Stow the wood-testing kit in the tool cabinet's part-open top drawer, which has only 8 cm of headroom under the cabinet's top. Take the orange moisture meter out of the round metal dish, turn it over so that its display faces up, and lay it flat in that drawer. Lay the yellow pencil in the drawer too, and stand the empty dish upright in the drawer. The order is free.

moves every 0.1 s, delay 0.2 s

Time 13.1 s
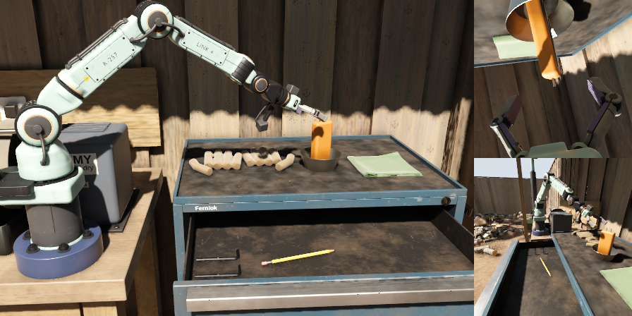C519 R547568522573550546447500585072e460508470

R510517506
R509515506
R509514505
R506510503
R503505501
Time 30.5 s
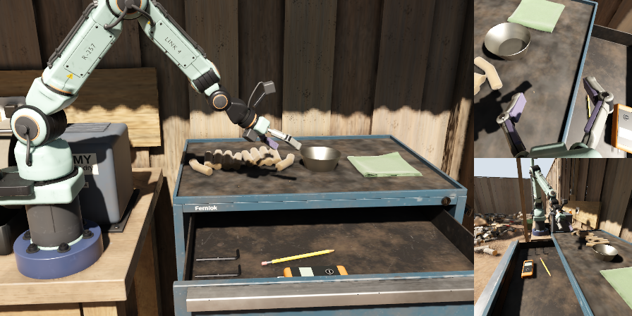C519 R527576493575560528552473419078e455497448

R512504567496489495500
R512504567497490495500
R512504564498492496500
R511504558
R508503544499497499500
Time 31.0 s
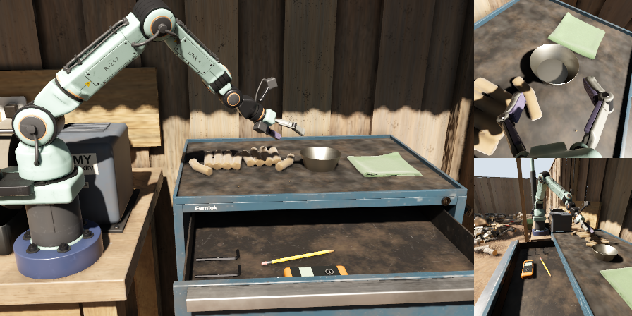C519 R532578522574556537562464430078e462508463

R504501525
hold
hold
hold
R507511500500500500460
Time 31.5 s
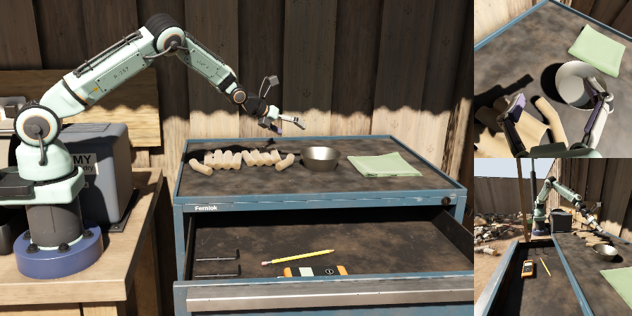C519 R534579533573556538563463432078e463513471

R514521501500500500460
R518528502500500500460
R518527502
R515523502500500500467
R512519501
R510516501
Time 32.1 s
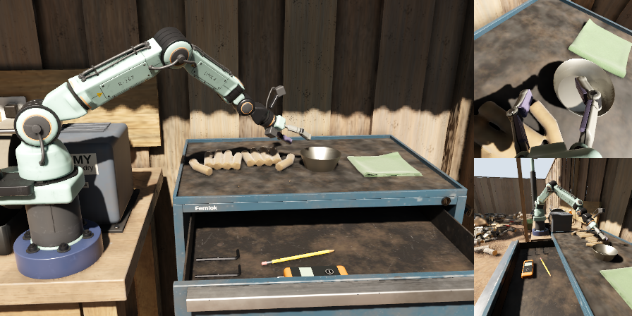C519 R540588534573556538563463432042e468523473

R509514501
R507510501
hold
R501501500
hold
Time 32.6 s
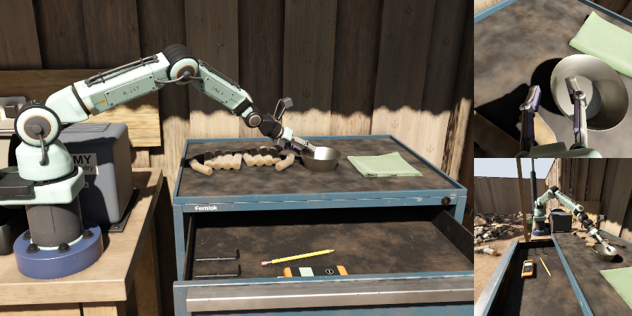C519 R544594535573556538563463432036e469529475

hold
R500500500500500500464
hold
hold
hold
hold
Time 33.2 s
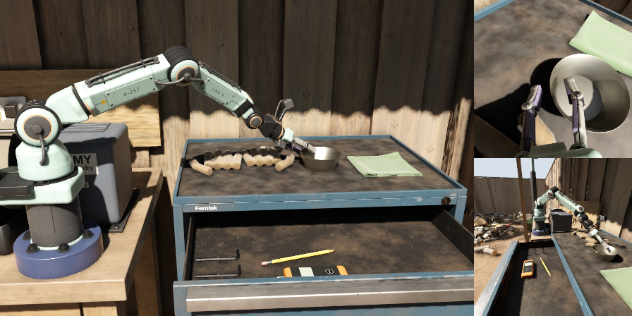C519 R544594535573556538563463432017e469529475

hold
R500494500
R500483500
R502471494
R504464483500501499500
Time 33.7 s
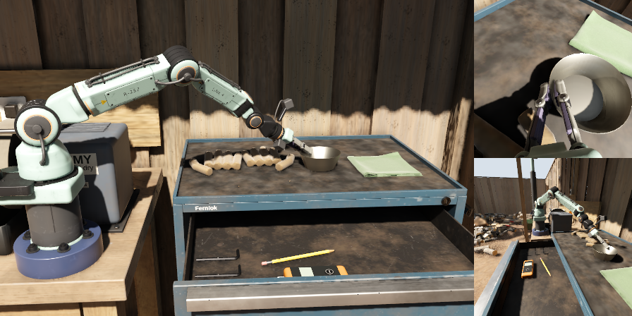C519 R544593535573556538564463432005e469527474

R508469468500503499500
R511483453500504500500
R513497443500505500500
R514504438500506500500
R514506437500506500500e504495464
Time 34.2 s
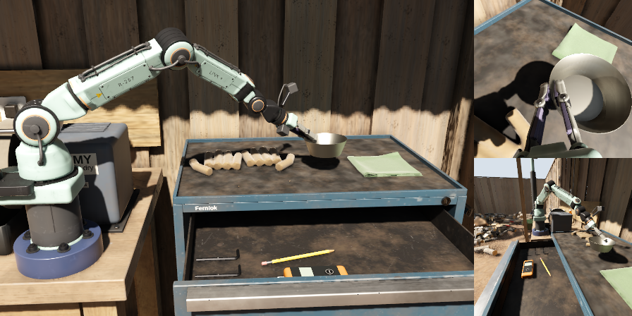C519 R547582523575556536561463430005e468518465

R514506437500506500500
R514506437500506500500
R514507437500506500500
R515508437500506500500
R515510437500506500500
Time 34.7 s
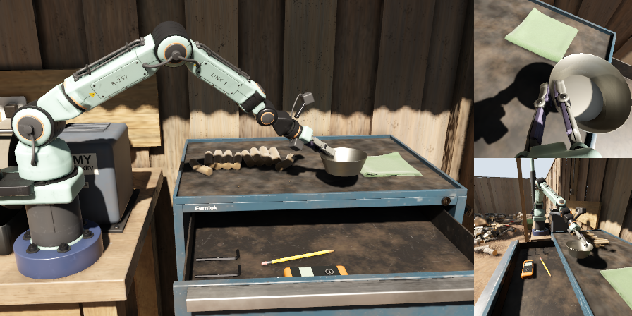C519 R554585495578556529554463425005e469516450

R514516439500506500500
R512525443500506500500
R510537453500506500500
R507548467500505500500
R504554481499504500500
